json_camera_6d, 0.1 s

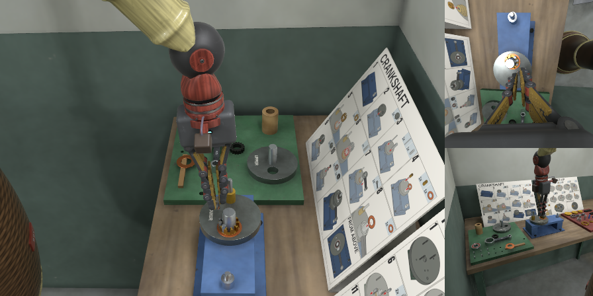R -11 83 837, 10 82 56, -99 9 4, 5. Camera 743, -4 -77 -64
{"arm": {"position": [-0.011, 0.083, 0.837], "rotation": [0.024, 0.564, -0.825, -0.995, 0.094, 0.036], "gripper": 0.005}}

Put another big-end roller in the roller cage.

{"arm": {"position": [-0.009, 0.083, 0.838], "rotation": [0.024, 0.565, -0.825, -0.995, 0.093, 0.035], "gripper": 0.000}}
